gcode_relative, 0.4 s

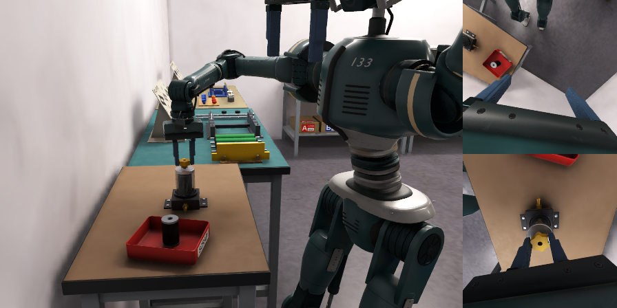R 400 -337 143, 0 0 -100, 98 -19 0, 34. L 377 177 487, 0 0 -100, 0 100 0, 110. Base. Camera 744 728 527, -40 -86 -31, -91 42 0

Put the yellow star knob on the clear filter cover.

T1 G91 G1 X0.1 Y-0.2 Z-0.2 A-0.1 B-0.4 C-49.8 S0.0
